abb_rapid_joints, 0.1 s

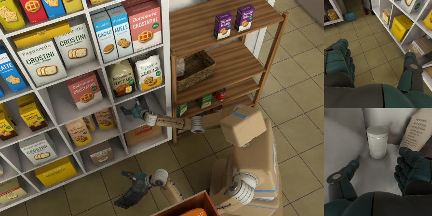R joints 62 16 74 -38 -72 144, 879 -373 81, 68 -63 -38, -68 -73 -1, 113, tips 0 -71 180, 43 68 183, 14 68 183, -14 68 184, -43 68 183. L joints 54 22 114 1 -94 114, 772 260 146, 81 14 -56, 18 -98 0, 156, tips 0 97 180, 43 -93 183, 14 -93 183, -14 -93 183, -43 -93 183. Torso joints 105. Camera 379 852 1925, 12 -55 -83, -99 -17 -4
T_ROB_R: MoveAbsJ [61.9,15.9,74.4,-37.5,-72.2,143.9], vmax, fine, tool0;
T_ROB_R: g_MoveTo 112.7;
T_ROB_R: Set_thumb [0.0,-70.7,180.5];
T_ROB_R: Set_index [42.7,67.7,183.5];
T_ROB_R: Set_middle [14.2,67.7,183.5];
T_ROB_R: Set_ring [-14.2,67.7,183.5];
T_ROB_R: Set_little [-42.7,67.7,183.5];
T_ROB_L: MoveAbsJ [53.9,22.1,113.7,0.9,-94.1,114.3], vmax, fine, tool0;
T_ROB_L: g_MoveTo 156.4;
T_ROB_L: Set_thumb [0.0,96.6,180.2];
T_ROB_L: Set_index [42.7,-93.4,183.4];
T_ROB_L: Set_middle [14.2,-93.4,183.4];
T_ROB_L: Set_ring [-14.2,-93.4,183.4];
T_ROB_L: Set_little [-42.7,-93.4,183.4];
Set_torso [105.4];

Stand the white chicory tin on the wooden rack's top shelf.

T_ROB_R: MoveAbsJ [63.8,17.8,69.6,-36.1,-69.5,145.3], vmax, fine, tool0;
T_ROB_R: g_MoveTo 108.6;
T_ROB_R: Set_thumb [0.0,-68.7,180.5];
T_ROB_R: Set_index [42.7,66.7,183.5];
T_ROB_R: Set_middle [14.2,66.7,183.5];
T_ROB_R: Set_ring [-14.2,66.7,183.5];
T_ROB_R: Set_little [-42.7,66.7,183.5];
T_ROB_L: MoveAbsJ [53.8,22.0,113.7,0.9,-94.0,114.3], vmax, fine, tool0;
